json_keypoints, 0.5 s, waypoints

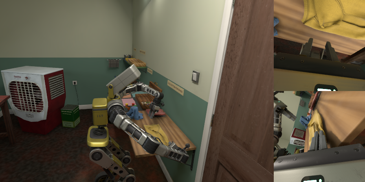R 465 -208 782, -2 98 -17, 64 -12 -76, 2. L 373 64 891, -34 -1 -94, 9 -100 -2, 39. Base. Camera -30 -1246 1570, 19 93 -31, 98 -19 3
{"right": {"points": [466.6, -326.3, 802.4, 457.4, -206.7, 790.0, 471.7, -209.5, 773.1]}, "left": {"points": [413.6, 65.3, 1004.0, 375.1, 35.2, 890.6, 370.1, 93.7, 892.0]}, "base": [0.0, 0.0, 0.000]}

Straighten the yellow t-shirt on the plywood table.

{"right": {"points": [507.6, -326.0, 812.8, 499.2, -206.3, 800.9, 512.8, -209.3, 783.1]}, "left": {"points": [413.4, 65.3, 1004.1, 375.1, 35.2, 890.6, 370.1, 93.6, 891.9]}, "base": [-0.1, 0.0, 0.000]}
